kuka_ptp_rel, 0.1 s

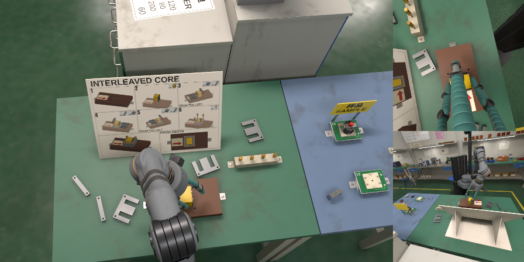R joints -10 43 18 107 -46 73 65, 412 -238 872, -28 -28 -92, -94 28 20, 65. Torso joints 613. Base. Camera 211 92 2088, 23 -38 -89, -79 -61 5

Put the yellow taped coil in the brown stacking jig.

PTP_REL {A1 -0.05, A2 0.07, A3 0.13, A4 0.14, A5 0.04, A6 -0.30, A7 0.21}
GRIP(53.1)
